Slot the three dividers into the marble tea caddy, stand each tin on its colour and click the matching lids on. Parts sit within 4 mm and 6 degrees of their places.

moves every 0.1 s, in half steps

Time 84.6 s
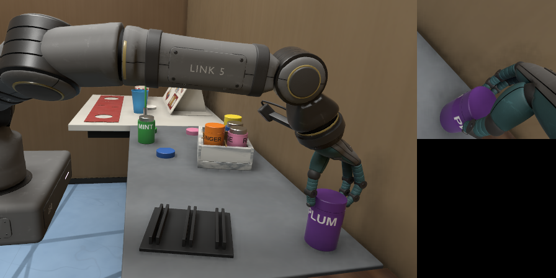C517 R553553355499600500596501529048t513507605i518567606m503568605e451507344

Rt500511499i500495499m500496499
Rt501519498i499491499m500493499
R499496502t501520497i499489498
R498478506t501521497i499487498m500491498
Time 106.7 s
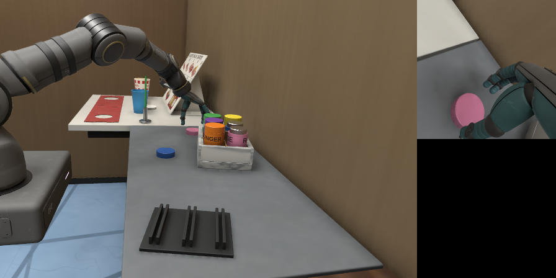C517 R492562506500600500591500541064t513501605i518577605m503578605e442500420

R501510498e509510498
R503522497499500502500e508514500
R503532497e508516502
R503532497t500503500i500498500m501497500e503512503
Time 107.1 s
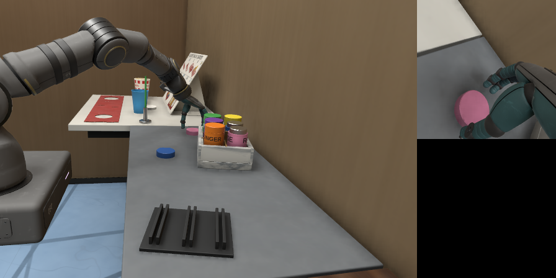C517 R493566506499600500591501541064t513501605i518577605m503578605e443501420

R501526498t500505500i500495500m501495500e503510503
R501520498t500505500m500495500
Rt500505500i500495500m500495500
Rt500505500i500495500m500495500
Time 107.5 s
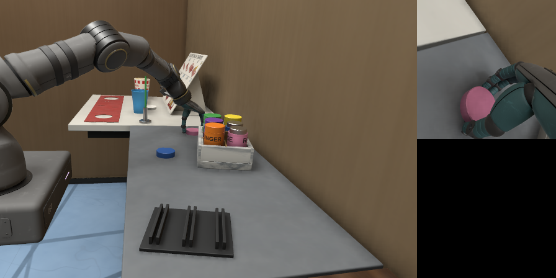C517 R493570505499600500591501541052t513507605i518571605m504571605e444503421

Rt500504500i500495500m500495500
Rt500504500i500495500m500495500
Rt499500500i499500500m499500500
Rt500512499i499494499m500498499
Rt501524496i499487498m500494499
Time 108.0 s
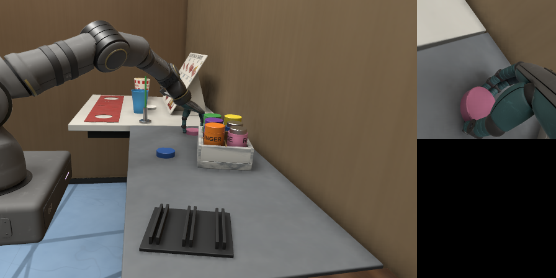C517 R493570505499600500591501541047t513508605i517569605m503569605e444503421

Rt503531493i500481496m501490498
Ri500481496
R501496498t503530493i500478496m500488498
R501480498500502500500
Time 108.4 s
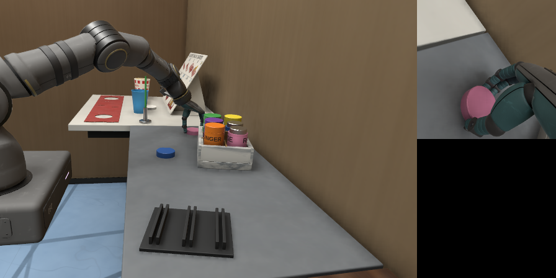C517 R493570505499600500591501541044t513511604i518568605m503568605e444503421

R501458496500506500500t502531492i499479496
R504430487500516500500
R509410478500526500500
R518402462500536500500
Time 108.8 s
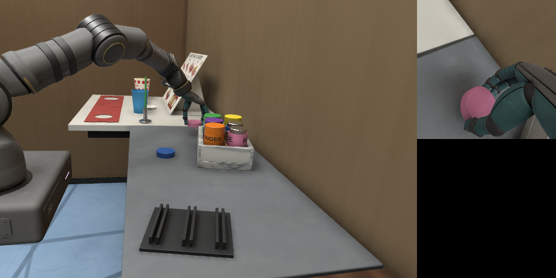C517 R493560504499600500594501534044t512510605i518567605m503567605e442499420

R524406449500542500500
R531420432500544500500
R536432421500544500500
R541444412498544499500
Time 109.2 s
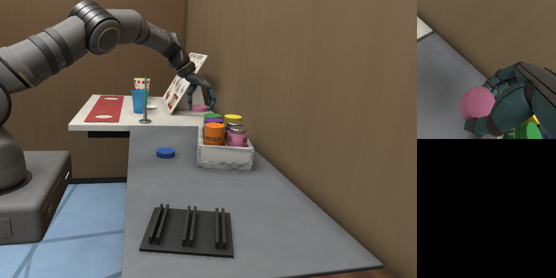C517 R498545494499600500600501509044t512510605i518567605m503567605e440493417

R543454406498544499500e506476466
R544464403500544500500
R545474399500544500500
R545480399499544502500
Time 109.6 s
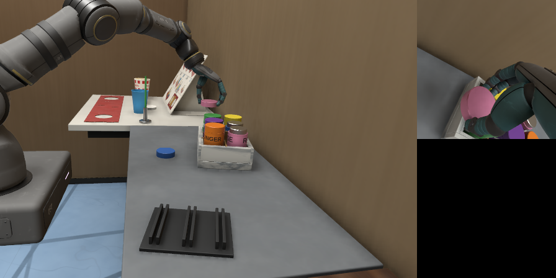C517 R506538477500600500598500483044t512510605i518567605m503567605e441488410

R545486399498544501500
R548488397500544500500
R548490397500546500500
R546494397500546500500
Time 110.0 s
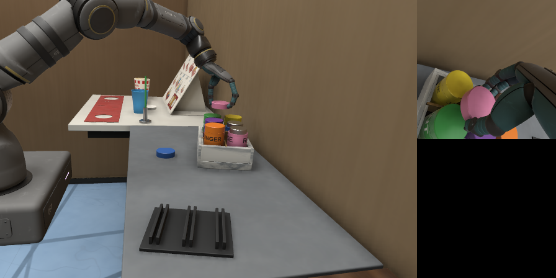C517 R514536460499600500590501457044t512510605i518567605m503567605e442486405

R545498399500544500500
R545506399498540499500
R543516404498534499500
R532528428499524502500e520508477
